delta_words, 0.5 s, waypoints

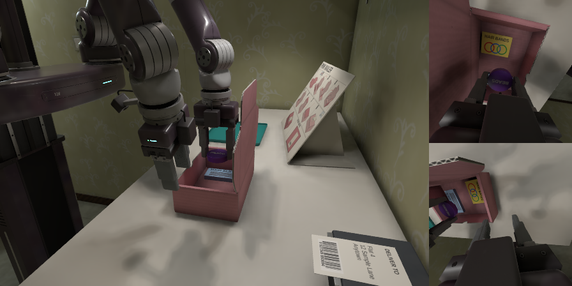R -76 231 437, 6 97 25, -27 26 -93, 50. L 1 259 589, 1 100 1, -96 0 28, 53. Base. Camera 365, -1 37 93, 100 3 0

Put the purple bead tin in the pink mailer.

L left 1 down 67 close 2 B500500500
